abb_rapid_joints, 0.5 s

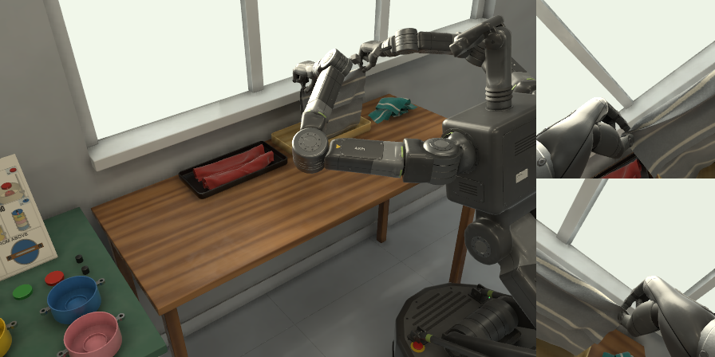R joints 118 23 -80 97 47 -86 72, 633 -37 252, 41 0 -91, 91 0 41, 0, tips 16 39 123, 16 54 124, 6 45 63, -10 43 56, -22 42 51. L joints 105 49 -64 106 50 -79 51, 634 223 252, 41 0 -91, -91 0 -41, 0, tips 16 -38 123, 16 -54 124, 7 -45 63, -10 -43 56, -22 -42 51. Torso joints 146. Base. Camera -620 1173 937, 71 -44 -55, -56 -82 -6
T_ROB_R: MoveAbsJ [117.7,23.1,-80.5,97.4,46.6,-85.7,72.4], vmax, fine, tool0;
T_ROB_R: g_MoveTo 0.0;
T_ROB_R: Set_thumb [15.6,39.4,122.7];
T_ROB_R: Set_index [16.5,54.3,123.8];
T_ROB_R: Set_middle [6.3,44.9,62.6];
T_ROB_R: Set_ring [-9.9,43.0,55.9];
T_ROB_R: Set_little [-21.8,41.8,50.9];
T_ROB_L: MoveAbsJ [105.4,49.0,-63.8,105.6,49.6,-79.2,51.3], vmax, fine, tool0;
T_ROB_L: g_MoveTo 0.0;
T_ROB_L: Set_thumb [15.6,-37.8,123.1];
T_ROB_L: Set_index [16.4,-53.9,124.5];
T_ROB_L: Set_middle [6.9,-45.3,63.1];
T_ROB_L: Set_ring [-10.1,-42.8,55.8];
T_ROB_L: Set_little [-21.8,-41.7,51.0];
Set_torso [145.8];
Set_base [0.0,0.0,0.0];

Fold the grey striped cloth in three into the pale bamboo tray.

T_ROB_R: MoveAbsJ [118.2,23.0,-80.0,97.3,47.2,-86.2,72.1], vmax, fine, tool0;
T_ROB_R: Set_thumb [15.8,47.0,120.2];
T_ROB_R: Set_index [17.5,47.1,121.2];
T_ROB_R: Set_middle [6.2,44.9,63.0];
T_ROB_R: Set_ring [-10.3,42.5,55.9];
T_ROB_R: Set_little [-21.2,41.1,51.1];
T_ROB_L: MoveAbsJ [105.3,49.1,-63.7,106.1,49.6,-79.4,51.5], vmax, fine, tool0;
T_ROB_L: Set_thumb [15.9,-46.7,120.0];
T_ROB_L: Set_index [17.8,-43.9,120.5];
T_ROB_L: Set_middle [6.9,-45.4,63.1];
T_ROB_L: Set_ring [-10.2,-43.0,55.5];
T_ROB_L: Set_little [-21.2,-40.9,51.7];
